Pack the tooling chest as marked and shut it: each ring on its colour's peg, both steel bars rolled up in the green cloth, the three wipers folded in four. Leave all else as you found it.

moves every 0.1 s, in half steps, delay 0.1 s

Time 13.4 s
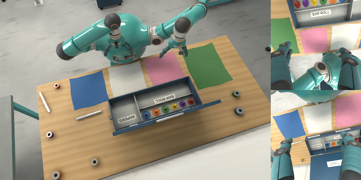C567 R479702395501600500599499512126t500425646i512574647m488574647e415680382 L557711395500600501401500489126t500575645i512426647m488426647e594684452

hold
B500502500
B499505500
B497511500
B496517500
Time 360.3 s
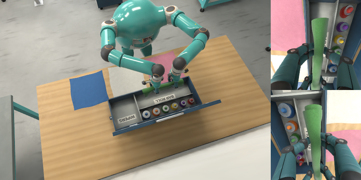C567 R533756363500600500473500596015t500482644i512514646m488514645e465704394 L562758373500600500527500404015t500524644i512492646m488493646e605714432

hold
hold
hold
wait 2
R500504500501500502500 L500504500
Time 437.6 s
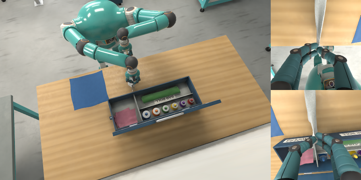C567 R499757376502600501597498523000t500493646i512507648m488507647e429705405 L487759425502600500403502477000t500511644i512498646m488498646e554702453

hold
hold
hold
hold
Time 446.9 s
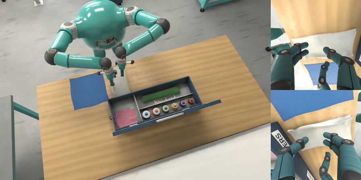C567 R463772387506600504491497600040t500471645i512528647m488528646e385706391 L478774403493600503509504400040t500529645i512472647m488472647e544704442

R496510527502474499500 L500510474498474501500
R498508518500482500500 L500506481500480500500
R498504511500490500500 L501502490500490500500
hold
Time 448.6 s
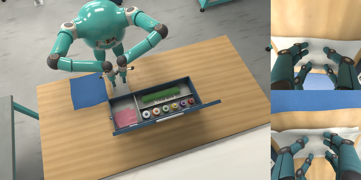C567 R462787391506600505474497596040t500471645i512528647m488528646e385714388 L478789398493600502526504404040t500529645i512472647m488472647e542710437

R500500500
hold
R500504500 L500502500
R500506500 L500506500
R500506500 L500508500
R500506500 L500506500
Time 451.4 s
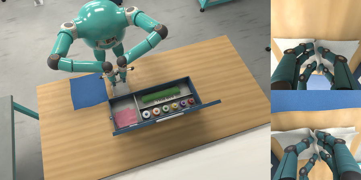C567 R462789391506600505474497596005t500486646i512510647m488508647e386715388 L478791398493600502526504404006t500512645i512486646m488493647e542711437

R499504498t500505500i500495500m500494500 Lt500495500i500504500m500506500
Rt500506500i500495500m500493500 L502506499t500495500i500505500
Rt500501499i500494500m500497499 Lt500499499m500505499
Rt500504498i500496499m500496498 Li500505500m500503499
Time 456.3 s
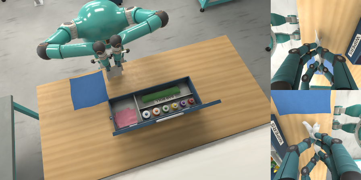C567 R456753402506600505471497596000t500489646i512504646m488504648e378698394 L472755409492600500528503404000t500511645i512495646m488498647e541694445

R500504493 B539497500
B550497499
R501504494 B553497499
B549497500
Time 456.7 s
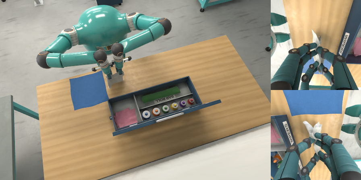C567 R460754384506600505471496596000t500489646i512504646m488504648e381698381 L475755392492600501528503404000t500511645i512495646m488498647e544694432

B537497500
B521498500
hold
hold
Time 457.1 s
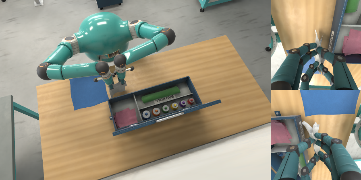C567 R463754370506600506471496596000t500489646i512504646m488504648e385698364 L479756378492600501528503404000t500511645i512495646m488498647e548694415

hold
hold
hold
hold
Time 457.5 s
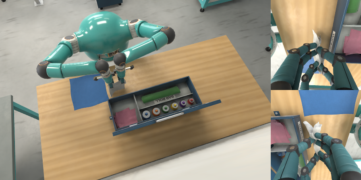C567 R463754371506600506471496596000t500489646i512504646m488504648e385698365 L478755379492600501528503404000t500511645i512495646m488498647e547694416

hold
R500500500 L500500500
hold
hold
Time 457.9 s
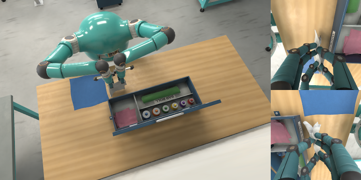C567 R463754372506600506471496596000t500489646i512504646m488504648e385698365 L478755379492600501528503404000t500511645i512495646m488498647e547694415

hold
hold
hold
hold
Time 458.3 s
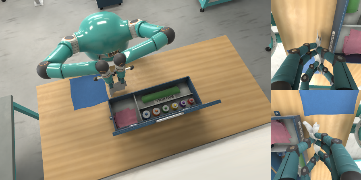C567 R463754371506600505471496596000t500489646i512504646m488504648e385698364 L478755379492600501528503404000t500511645i512495646m488498647e547694415

hold
hold
hold
hold
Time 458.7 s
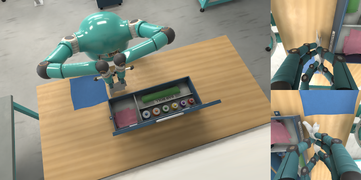C567 R463754371506600505471496596000t500489646i512504646m488504648e385698364 L478755379492600501528503404000t500511645i512495646m488498647e547694415

hold
hold
hold
hold
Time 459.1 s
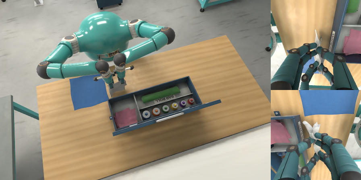C567 R463754371506600505471496596000t500489646i512504646m488504648e385698364 L478755379492600501528503404000t500511645i512495646m488498647e547694415

hold
hold
hold
hold
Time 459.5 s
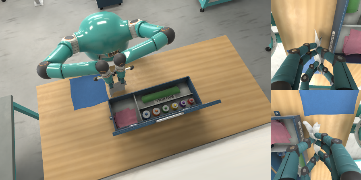C567 R463754371506600505471496596000t500489646i512504646m488504648e385698364 L478755379492600501528503404000t500511645i512495646m488498647e547694415

hold
hold
R501502494 L501502494
R503504486 L504504488
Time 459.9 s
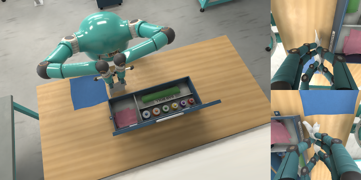C567 R463754371506600505471496596000t500489646i512504646m488504648e385698364 L478756378492600501528503404000t500511645i512495646m488498647e547694415

R505506478 L507506478
R507508471 L510506472
R508508468 L509508470
R506508470 L509508470
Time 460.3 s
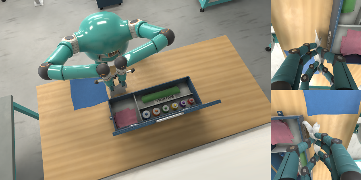C567 R465755366506600506471496596000t500489646i512504646m488504648e386700363 L480757373492600501528503404000t500511645i512495646m488498647e547696413

R506510470 L509510470
R506512470 L509510470
R506512470 L509512470
R506514470 L509512470
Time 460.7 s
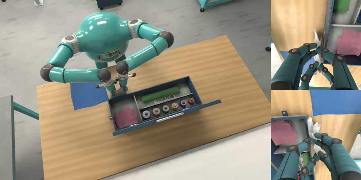C567 R466757360506600506471496596000t500489646i512504646m488504648e388702362 L482759367492600501528503404000t500511645i512495646m488498647e546698411

R507514471 L510512472
R507514471 L510512472
R506514470 L510514472
R506514470 L510514472
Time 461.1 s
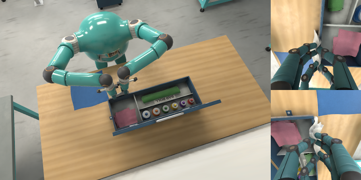C567 R468761353506600506471496596000t500489646i512504646m488504648e391705361 L484762360492600501528503404000t500511645i512495646m488498647e545701408

R506514470 L509514470
R507514471 L510514472502498499500
R507514471 L510514472
R506514470 L510512472500500500500
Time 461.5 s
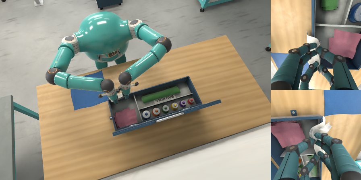C567 R470763347506600506471496596000t500489646i512504646m488504648e394708360 L486765354492600502529504404000t500511645i512495646m488498647e543704405

R506514470 L510512472
R506514470 L510514472
R506514470 L509514470
R508514468 L509512470
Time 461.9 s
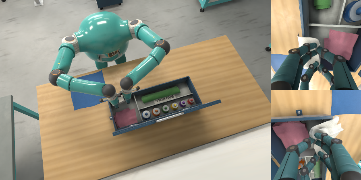C567 R472766341506600506471496596000t500489646i512504646m488504648e397711359 L488768348492600502528504404000t500511645i512495646m488498647e541707403

R506514470 L510512472e489508491
R506514470 L510514472e486506490
R506516470 L510516472
R507516471e519506500 L508516473
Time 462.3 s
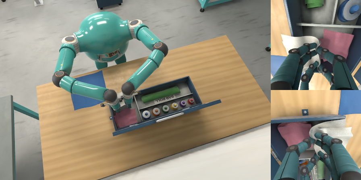C567 R474769334506600506471496596000t500489646i512504646m488504648e401713358 L489771342492600502528504404000t500511645i512495646m488498647e538709401

R507516471 L508516473
R507516471 L510516472
R506520472 L508518473
R506518472 L508516473
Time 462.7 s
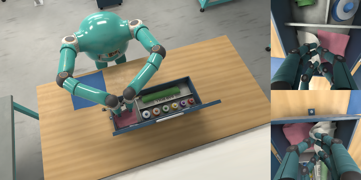C567 R475772329506600506471496596000t500489646i512504646m488504648e404715358 L491774336492600502528504404000t500511645i512495646m488498647e536711398

R507516471 L508516473
R507516471498500501500 L510516472
R507516471 L510516472
R506516472 L508516473
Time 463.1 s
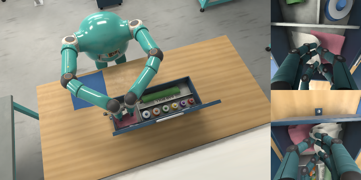C567 R477777323505600506471496596000t500489646i512504646m488504648e410719358 L493778330492600502528504404000t500511645i512495646m488498647e532716395

R503512476 L507514478
R502510482 L506510484
hold
L503500498
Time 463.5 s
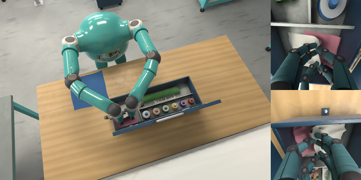C567 R478779319505600506471496596000t500489646i512504646m488504648e414721358 L494780326492600501528504404000t500511645i512495646m488498647e529719393

R499498498
hold
hold
R499504496 L504502495
R501506490 L505506489
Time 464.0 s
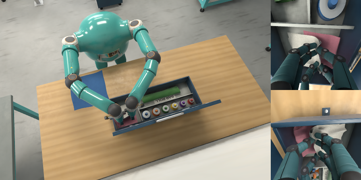C567 R479779319506600506471496596000t500489646i512504646m488504648e414721358 L494780326492600501528503404000t500511645i512495646m488498647e529718393

R501508487 L505508489
R501508487 L505506489
L503504493
L502502499
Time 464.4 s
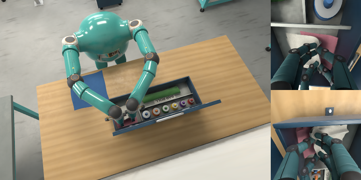C567 R479780317505600506471496596000t500489646i512504646m488504648e416723359 L495782324492600501528503404000t500511645i512495646m488498647e527720392

L503500501
hold
R499500498
Rt500516493m500487494 Lt500487494m500511495
R499500498496500498500t500510495i500496497m500493496 L503500498497500499500t500492496i500502498m500504497
R501498497493500497500t500500498i500507500m500505499 L503498498493500497500t500502499i500493500m500492499
